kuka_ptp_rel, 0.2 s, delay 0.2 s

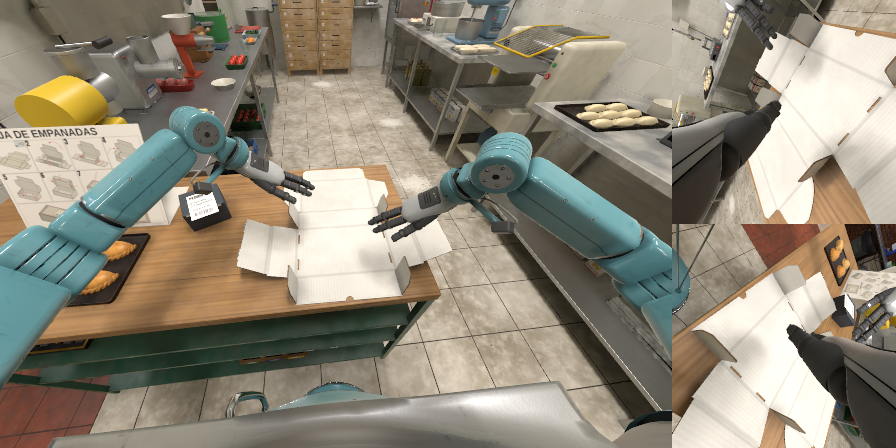R joints 48 52 -42 121 67 -81 -39, 446 -228 160, 34 -29 -90, 14 96 -26, 29, tips 55 104 74, 27 143 97, 5 153 102. L joints 67 28 -53 85 70 -76 -49, 566 123 171, 33 17 -93, -7 99 15, 30, tips 55 -104 74, 26 -144 97, 5 -153 102. Torso joints 386. Base. Camera 121 -7 559, 65 -6 -76, -9 -100 0

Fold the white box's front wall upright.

R: PTP_REL {A1 -2.05, A2 1.67, A3 1.27, A4 1.92, A5 1.81, A6 2.71, A7 -0.88}
R: GRIP(29.5)
L: PTP_REL {A1 0.44, A2 -1.38, A3 0.08, A4 -1.94, A5 0.42, A6 0.42, A7 -1.13}
